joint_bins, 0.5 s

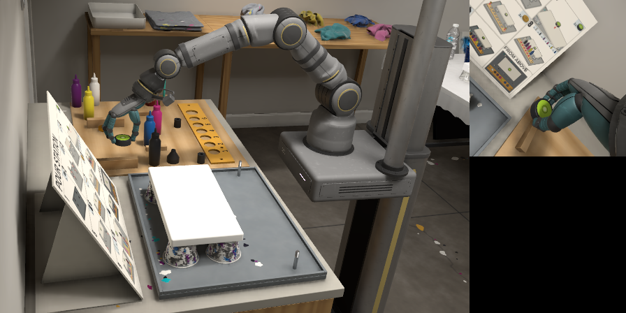R joints -7 39 -6 75 11 29 -9, 653 44 115, 1 0 -100, 100 9 1, 35, tips 13 15 105, 18 62 105, 4 62 105. Torso joints 556. Base. Camera 769 1343 741, -27 -85 -45, -96 26 10

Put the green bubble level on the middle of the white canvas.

91 101 135 169 115 112 138 64 128 128 128 128 128 128 128 128 128 128 128 128 128
